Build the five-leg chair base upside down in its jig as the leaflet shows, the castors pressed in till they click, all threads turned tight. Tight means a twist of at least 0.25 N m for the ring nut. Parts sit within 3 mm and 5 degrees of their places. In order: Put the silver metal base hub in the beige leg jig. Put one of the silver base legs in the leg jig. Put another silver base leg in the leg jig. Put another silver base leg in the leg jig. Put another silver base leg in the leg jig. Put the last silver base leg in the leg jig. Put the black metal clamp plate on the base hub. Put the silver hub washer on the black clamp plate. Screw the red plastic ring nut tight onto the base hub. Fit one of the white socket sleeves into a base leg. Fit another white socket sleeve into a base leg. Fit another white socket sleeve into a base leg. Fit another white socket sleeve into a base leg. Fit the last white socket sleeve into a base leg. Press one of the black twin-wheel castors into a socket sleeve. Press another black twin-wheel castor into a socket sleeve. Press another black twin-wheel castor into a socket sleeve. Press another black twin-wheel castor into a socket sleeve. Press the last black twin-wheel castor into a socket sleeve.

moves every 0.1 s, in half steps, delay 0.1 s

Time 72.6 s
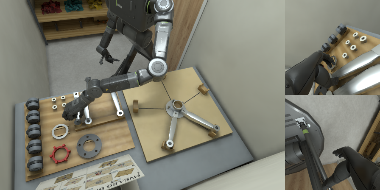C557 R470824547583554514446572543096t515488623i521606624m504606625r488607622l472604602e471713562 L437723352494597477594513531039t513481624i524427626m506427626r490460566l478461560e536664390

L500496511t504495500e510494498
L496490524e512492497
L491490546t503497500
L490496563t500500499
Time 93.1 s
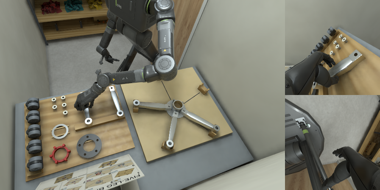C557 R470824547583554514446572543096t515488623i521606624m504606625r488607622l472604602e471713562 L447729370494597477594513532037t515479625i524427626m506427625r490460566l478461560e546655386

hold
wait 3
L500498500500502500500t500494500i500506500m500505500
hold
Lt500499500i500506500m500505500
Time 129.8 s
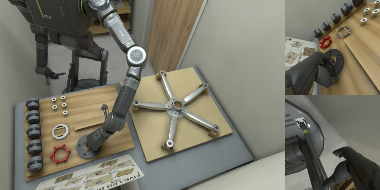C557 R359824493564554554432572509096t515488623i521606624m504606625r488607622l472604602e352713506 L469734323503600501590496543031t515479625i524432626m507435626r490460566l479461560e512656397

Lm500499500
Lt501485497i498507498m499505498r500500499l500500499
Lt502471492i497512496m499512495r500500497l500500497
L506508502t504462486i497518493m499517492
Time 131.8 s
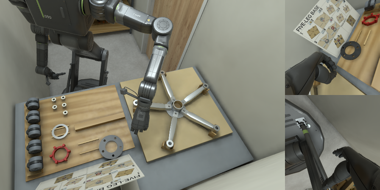C557 R359824493564554554432572509096t515488623i521606624m504606625r488607622l472604602e352713506 L521710338501600506511494599002t515463624i524444626m506447625r490460565l479461559e540637431

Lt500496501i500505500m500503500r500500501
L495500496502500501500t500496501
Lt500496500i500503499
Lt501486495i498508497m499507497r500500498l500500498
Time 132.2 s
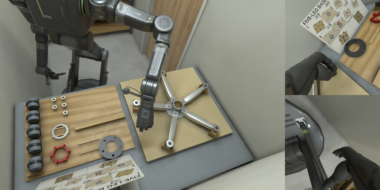C557 R359824493564554554432572509096t515488623i521606624m504606625r488607622l472604602e352713506 L521710338500600506508494599000t515459625i524449626m506449626r490460566l479461560e540637432

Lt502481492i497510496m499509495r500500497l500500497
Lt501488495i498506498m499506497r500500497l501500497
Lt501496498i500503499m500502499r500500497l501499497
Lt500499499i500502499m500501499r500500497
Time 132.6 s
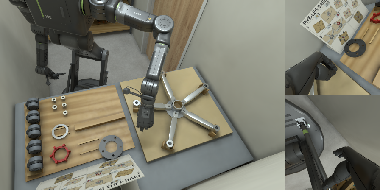C557 R359824493564554554432572509096t515488623i521606624m504606625r488607622l472604602e352713506 L522710338500600506509494599000t515457624i523450626m506450625r490460563l479461557e540637432

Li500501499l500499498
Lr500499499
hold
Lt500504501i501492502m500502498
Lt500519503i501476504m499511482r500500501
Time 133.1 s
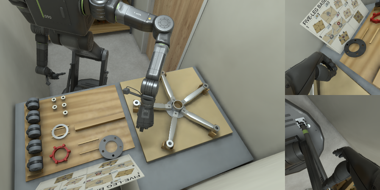C557 R359824493564554554432572509096t515488623i521606624m504606625r488607622l472604602e352713506 L522710338500600506509494599000t515458624i524449625m506450625r490459560l479460554e540637432

Lt498538503i496458502m499512464r500500502l500500502
Lt501540500i494461498m500503458r500502503
Lt501531497i492472495m501497474r500502503
Lt501519496i494486496r500500502l500500502
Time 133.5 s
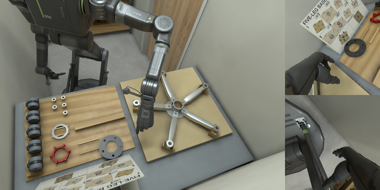C557 R359824493564554554432572509096t515488623i521606624m504606625r488607622l472604602e352713506 L522710338500600506509494599050t515498627i520406627m505460582r490460563l479460556e540637432

Lm501498497r500500502
Lm501498497l500500502
Lm500498497r500499502
L494498498500498500500t500497501i500503501l500501502
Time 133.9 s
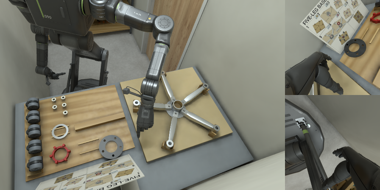C557 R359824493564554554432572509096t515488623i521606624m504606625r488607622l472604602e352713506 L522710338500600506509494599070t515512623i515396624m506457575r490461565l478460558e540637432

L487496494500490500500t500491501i500509501
L478496490500480500500t500486501i500512501
L465496485498470499500t500488499i500511496
L454498480498460499500t500491494i500511490
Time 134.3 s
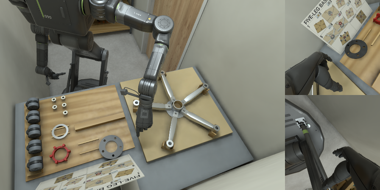C557 R359824493564554554432572509096t515488623i521606624m504606625r488607622l472604602e352713506 L520709338500600506501494600056t515502625i515406626m506456574r490459567l478461560e540637431

L446500479498450499500t500490488i501512483
L442504477498444499500t501489484i501509486
L441508474498444499500t500495491i500503493
L439510474498442499500t500495493i500501498
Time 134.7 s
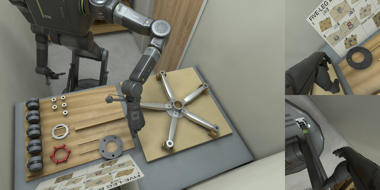C557 R359824493564554554432572509096t515488623i521606624m504606625r488607622l472604602e352713506 L508710333498600504463495593031t516486610i516423608m506456574r490459567l478461560e534639419

L439512475497442497500t499495498i500505498m500500499r500500499l501500499e448508425
L441514476497442497500t500498498i500501500m501500500l501500500
L439516475499442497500
L441520476500444500500m500500501
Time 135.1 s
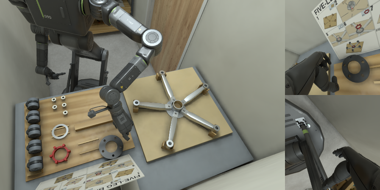C557 R359824493564554554432572509096t515488623i521606624m504606625r488607622l472604602e352713506 L497712328498600502431498573026t516482607i516426607m506456574r490459566l479461559e525640407

L441524476499444497500
L441524476499444497500
L442526477499448497500e407524444
L450524480499454497500e413522455
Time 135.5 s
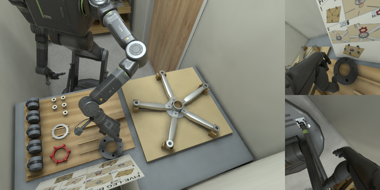C557 R359824493564554554432572509096t515488623i521606624m504606625r488607622l472604602e352713506 L483718322499600500406499534028t516483607i516424608m506456575r490460566l479461560e503647389

L461522485499464497500e428520469
L474518491501474498500
L486514496
L494512498500496500500
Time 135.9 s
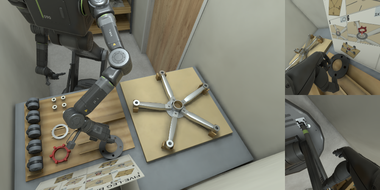C557 R359824493564554554432572509096t515488623i521606624m504606625r488607622l472604602e352713506 L476722320500600500401500512028t516483607i516424608m506456575r490460566l479461560e493650385

L500510500
L500506500
hold
hold
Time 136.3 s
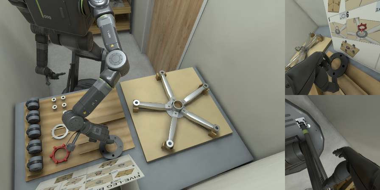C557 R359824493564554554432572509096t515488623i521606624m504606625r488607622l472604602e352713506 L476725319500600500400500510028t516483607i516424608m506456575r490460566l479461560e491652384

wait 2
L500500500499500502500
L500514500499500506500
L502530501500502509500
L501544503500502509500
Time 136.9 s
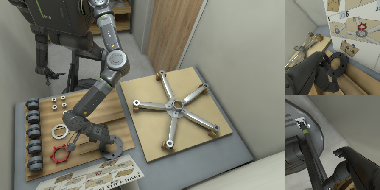C557 R359824493564554554432572509096t515488623i521606624m504606625r488607622l472604602e352713506 L476726319498600500401498510028t516483607i516424608m506456575r490460566l479461560e492652385

L499550502501500507500
L498544499
L498530499
L497514501
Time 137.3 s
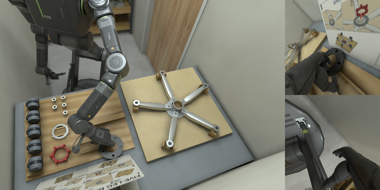C557 R359824493564554554432572509096t515488623i521606624m504606625r488607622l472604602e352713506 L476737320493600501401493510028t516483607i516424608m506456575r490460566l479461560e490658386

hold
L500498500
hold
hold
hold
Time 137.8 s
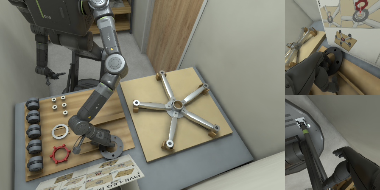C557 R359824493564554554432572509096t515488623i521606624m504606625r488607622l472604602e352713506 L476738320493600501401493510028t516483607i516424608m506456575r490460566l479461560e490659386

hold
L501500498
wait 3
Lt501495500i501505500
hold
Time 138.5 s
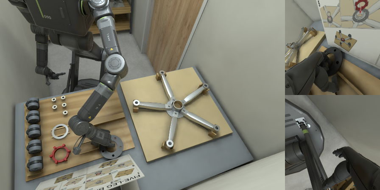C557 R359824493564554554432572509096t515488623i521606624m504606625r488607622l472604602e352713506 L476738319493600501401493510027t516482607i516424608m506456575r490460566l479461560e490659386

Li500505500
Lt500498500i500505500
Li500505500
Lt500499500i501505500
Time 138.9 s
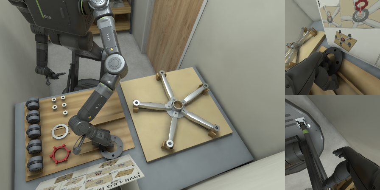C557 R359824493564554554432572509096t515488623i521606624m504606625r488607622l472604602e352713506 L476738319493600501401493510018t517477607i517431608m506456575r490460566l479461560e490659386

Lt501497500i501505500
Lt501496500i500499500
Lt500499499i500501499
Lt500496498i501505498m500500498r500500499l500500498
Lt500493497i501510496m500500497r500500497
Lt500492497i501510496m500500497l500500497
L498494499500500504500t501491497i502510496m500500497r500500497
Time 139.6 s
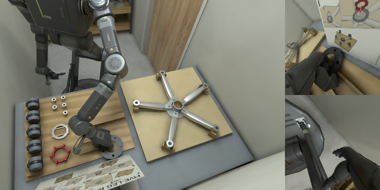C557 R359824493564554554432572509096t515488623i521606624m504606625r488607622l472604602e352713506 L476738319493600501401493510014t517474606i518434607m506456573r490460564l479461558e490659386

L500486500501500513500m500500497r500500497l501500498
L503478499503500519500i502510496m500500497l501499498
L504476500502500520500t500492497m500500497r500500497l501499498
L500478500502500520500m500500497l500500498
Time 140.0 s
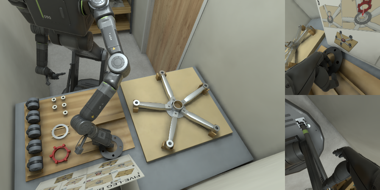C557 R359824493564554554432572510096t515488623i521606624m504606625r488607622l472604602e352713506 L476736319483599502402483510013t518474607i518434608m506456568r491460561l479460555e495657387

L493476501502500520500m500500497r499500497l500500498e524484506
L480480502502500516500
L468490503500500509500m500500497r500499498l500499498
L459498504
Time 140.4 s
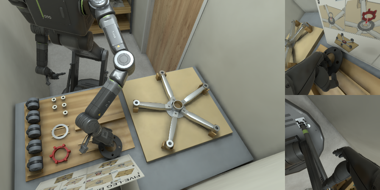C557 R359824493564554554432572510096t515488623i521606624m504606625r488607622l472604602e352713506 L473732320471596503405471510013t517473607i518434608m506456565r490460558l479460553e497655388

L456496505
L455496504m500499499r499499499l500499499
L456498505
L456498505
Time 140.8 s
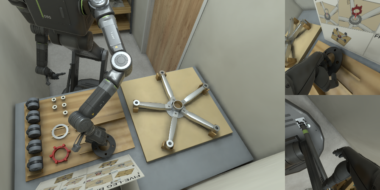C557 R359824493564554554432572510096t515488623i521606624m504606625r488607622l472604602e352713506 L466732320470595503405470510013t517473607i518434608m506456563r490459557l479459551e494656387

L458496506r500498499
L461496505
L470498504
L477500503500500496500
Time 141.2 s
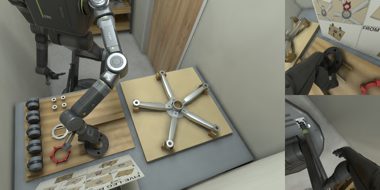C557 R359824493564554554432572510096t515488623i521606624m504606625r488607622l472604602e352713506 L456732322470595503405470510014t517473607i518434608m506455563r490457555l478458551e489657385

L487504501498500488500
L493506501498500484500e472498490
L493510501498500480500
L494510499497500477500
